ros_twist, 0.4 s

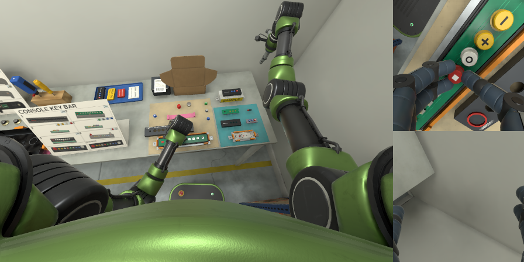R 859 -357 307, 70 -12 -71, 70 -12 71, 126, tips 0 -75 146, 12 74 147, -12 74 147. L 422 102 47, -7 -6 -100, 76 64 -10, 7, tips 0 12 145, 12 -12 147, -12 -13 146. Camera 96 0 835, 43 1 -90, 2 -100 0

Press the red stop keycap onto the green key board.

right_twist: {linear: {x: 0.000, y: 0.000, z: 0.000}, angular: {x: 0.00, y: 0.00, z: 0.00}}
right_gripper: {position: 0.126}
right_thumb: {thumb_x: 0.000, thumb_y: 0.000, thumb_z: 0.000}
right_index: {index_x: 0.000, index_y: 0.000, index_z: 0.000}
right_middle: {middle_x: 0.000, middle_y: 0.000, middle_z: 0.000}
left_twist: {linear: {x: -0.001, y: -0.001, z: -0.029}, angular: {x: 0.00, y: 0.00, z: 0.02}}
left_gripper: {position: 0.000}
left_thumb: {thumb_x: 0.000, thumb_y: 0.000, thumb_z: 0.000}
left_index: {index_x: 0.000, index_y: 0.000, index_z: 0.000}
left_middle: {middle_x: 0.000, middle_y: 0.000, middle_z: 0.000}
